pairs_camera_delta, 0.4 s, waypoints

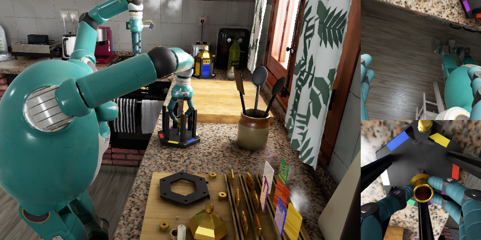R -2 -10 1236, -8 92 39, -97 2 -24, 18, tips 0 -17 145, 12 18 146, -12 18 146. L -199 -306 1336, -3 92 39, 12 39 -91, 126, tips 0 75 145, 12 -74 147, -12 -74 147. Base. Camera 580, 3 -92 -40

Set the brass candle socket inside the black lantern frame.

R: position x=+0 y=+1 z=+0 rotation rx=-0.1 ry=+0.0 rz=+0.0 grip=+1 thumb thumb_x=+0 thumb_y=-1 thumb_z=+0 index index_x=+0 index_y=+2 index_z=+0 middle middle_x=+0 middle_y=+2 middle_z=+0 | L: position x=+0 y=+0 z=+0 rotation rx=+0.1 ry=+0.0 rz=+0.1 | base forward=+0 left=+0 turn_left=+0.0
